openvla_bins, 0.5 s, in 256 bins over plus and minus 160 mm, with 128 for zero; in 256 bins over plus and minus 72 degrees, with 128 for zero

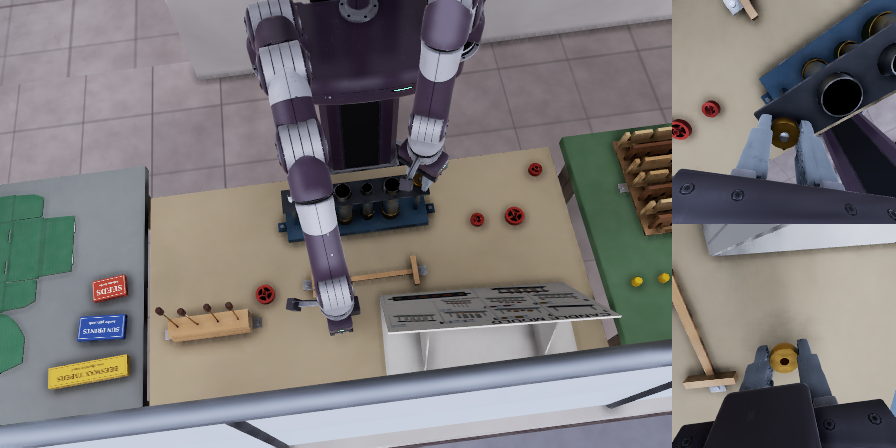R 8 214 1346, 5 40 92, 18 90 -40, 29. L 185 -99 1345, 6 39 92, -79 -54 28, 27. Base. Camera 2162, -5 -40 -91

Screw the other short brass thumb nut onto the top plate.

106 55 86 127 117 100 52 128 128 128 128 128 128 0 128 128 128
